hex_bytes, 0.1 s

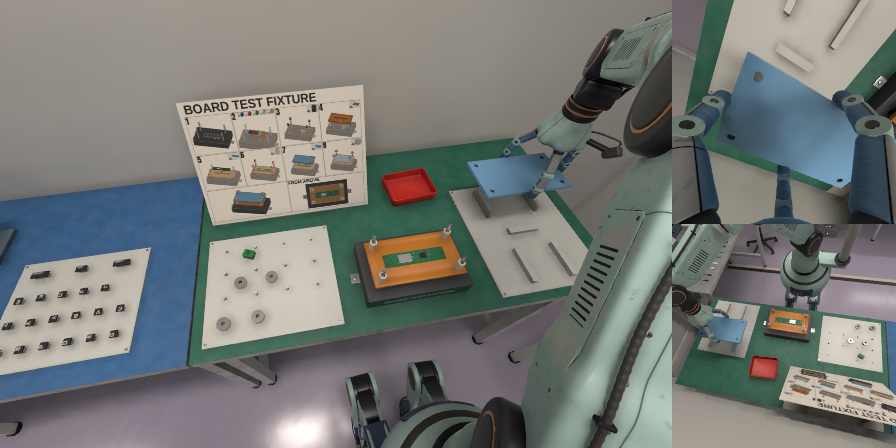R 459 490 480, -1 100 -1, -98 -1 -17, 124, tips 0 -72 147, 60 34 149, -61 35 149. Base. Head -10 56. Camera 643, 0 83 56, 100 0 0

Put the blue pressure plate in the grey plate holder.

7B37528F48008008003B1800800800800800800800800800800800800800800
